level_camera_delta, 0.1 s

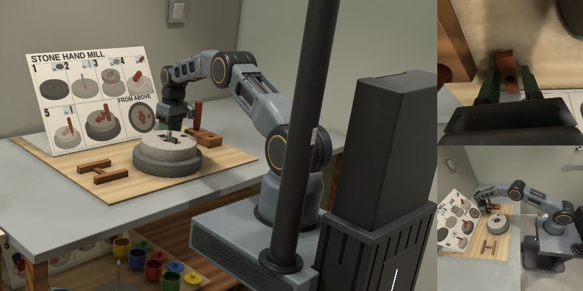R -97 592 1664, -1 100 0, -59 0 -81, 41. Base. Camera 625, 4 35 94, 99 -10 0

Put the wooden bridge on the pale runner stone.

R500501500500500500460 B500500500
